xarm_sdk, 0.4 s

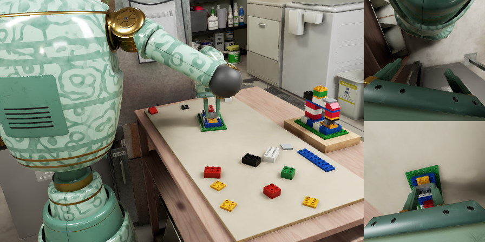R 267 -464 817, 2 1 -100, -13 99 1, 30. L 244 32 661, 0 0 -100, 0 100 0, 110. Base. Camera -903 -473 1321, 91 10 -41, 7 -99 -8
right.set_servo_cartesian([266.7, -463.9, 817.4, 179.4, 1.1, -172.4])
right.set_gripper_position(234)
left.set_servo_cartesian([244.4, 32.3, 661.4, 179.9, -0.1, 180.0])
left.set_gripper_position(850)
base.move(0.0, 0.0, 0.0)

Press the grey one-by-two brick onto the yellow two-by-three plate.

right.set_servo_cartesian([266.1, -464.1, 809.2, 179.4, 1.1, -172.4])
right.set_gripper_position(158)
left.set_servo_cartesian([244.1, 32.3, 661.5, 179.9, -0.1, 180.0])
base.move(-0.1, 0.1, 0.0)
